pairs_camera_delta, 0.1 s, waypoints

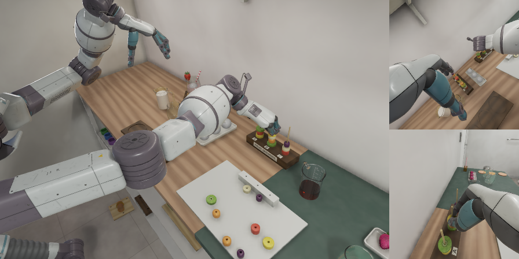R 303 2 1009, 50 50 71, 54 45 -71, 0, tips 24 43 153, 24 71 154, 9 56 79. L -176 -275 989, 11 79 60, -94 28 -19, 119, tips 22 14 152, 30 -130 154, 6 -130 154. Base. Camera 756, -11 -79 -60

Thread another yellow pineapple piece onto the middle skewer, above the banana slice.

R: position x=+2 y=+7 z=+5 rotation rx=-0.4 ry=-0.9 rz=+1.1 grip=-1 thumb thumb_x=-2 thumb_y=+5 thumb_z=-2 index index_x=+0 index_y=-4 index_z=-2 middle middle_x=+0 middle_y=+0 middle_z=+1 | L: position x=+2 y=+0 z=+1 rotation rx=+0.0 ry=-0.1 rz=+0.1 | base forward=+0 left=+0 turn_left=+0.0
